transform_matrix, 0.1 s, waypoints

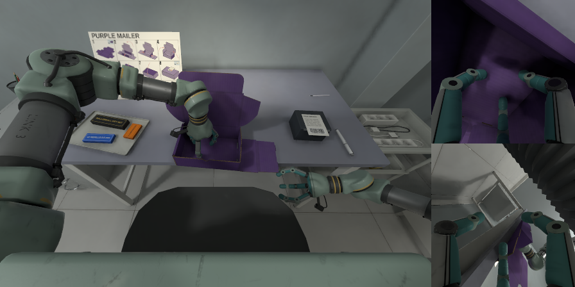R 337 -257 699, 15 90 -42, -27 44 85, 73, tips 0 -45 146, 39 22 146, -39 22 146. L 477 54 768, 0 0 -100, 60 80 -1, 63, tips 0 39 147, 35 -20 147, -34 -20 147. Base. Head 0 53. Camera 96 -2 1292, 60 0 -80, 0 -100 0
right matrix: -0.950 -0.273 0.149 0.337 0.013 0.444 0.896 -0.257 -0.311 0.854 -0.418 0.699; gripper: 0.073; thumb: 0.000 -0.045 0.146; index: 0.039 0.022 0.146; middle: -0.039 0.022 0.146
left matrix: -0.798 0.603 -0.004 0.477 0.603 0.798 -0.004 0.054 0.001 -0.005 -1.000 0.768; gripper: 0.063; thumb: 0.000 0.039 0.147; index: 0.035 -0.020 0.147; middle: -0.034 -0.020 0.147
base: 0.000 0.000 0.000
head: 0.000 0.925

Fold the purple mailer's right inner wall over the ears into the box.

right matrix: -0.948 -0.292 0.127 0.347 -0.035 0.490 0.871 -0.227 -0.317 0.821 -0.475 0.729; gripper: 0.074; middle: -0.039 0.023 0.146
left matrix: -0.800 0.600 0.000 0.477 0.600 0.800 0.002 0.055 0.001 0.002 -1.000 0.760; gripper: 0.065; thumb: 0.000 0.040 0.147; index: 0.031 -0.023 0.149; middle: -0.039 -0.022 0.148
base: 0.000 0.000 -0.001
head: -0.009 0.920
